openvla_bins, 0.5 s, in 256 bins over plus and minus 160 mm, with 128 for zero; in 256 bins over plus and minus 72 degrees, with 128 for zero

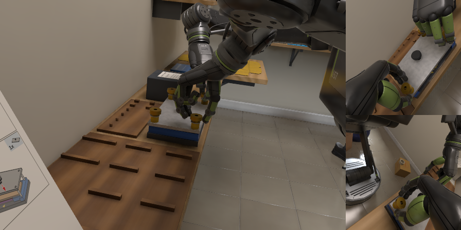R 90 -59 894, -9 93 35, 25 36 -90, 32, tips 16 23 125, 24 70 126, 6 70 125, -10 40 66, -22 39 60. L 53 -1 724, -9 93 35, 83 26 -49, 32, tips 15 -23 124, 24 -70 126, 6 -71 125, -10 -40 66, -21 -39 60. Base. Camera 327, 10 -93 -35

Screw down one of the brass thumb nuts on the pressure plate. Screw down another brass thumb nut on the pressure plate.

129 128 129 135 56 101 55 127 133 128 128 122 128 128 124 128 128 128 128 128 128 128 128 128 127 135 57 101 60 128 124 128 128 133 128 129 133 128 128 128 128 128 128 128 128 128 128
